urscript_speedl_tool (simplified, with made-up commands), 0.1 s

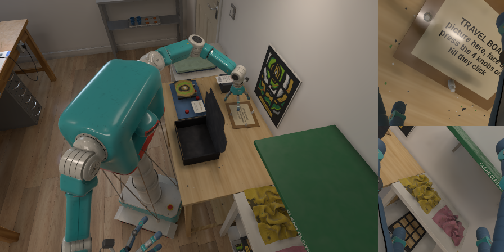R -86 672 118, 78 9 62, 62 4 -79, 126, tips 0 -73 123, 72 0 123, 0 72 123, -72 0 123. L 305 968 981, 14 99 6, 99 -14 -5, 126, tips 0 73 123, 95 0 110, 0 -73 123, -95 0 110. Base. Camera 1058, 0 78 62, 100 0 0

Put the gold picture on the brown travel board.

right: speedl(in_tool([0.000, 0.000, 0.000, 0.00, 0.00, 0.00]), a=5)
right: rq_move(0)
right: set_thumb([0.000, 0.000, 0.000])
right: set_index([0.000, 0.000, 0.000])
right: set_middle([0.000, 0.000, 0.000])
right: set_ring([0.000, 0.000, 0.000])
left: speedl(in_tool([0.105, -0.182, -0.057, -0.30, 0.16, -0.16]), a=5)
left: rq_move(0)
left: set_thumb([0.000, 0.000, 0.000])
left: set_index([0.000, 0.000, 0.000])
left: set_middle([0.000, 0.000, 0.000])
left: set_ring([0.000, 0.000, 0.000])
set_base([0.000, 0.000, 0.00])
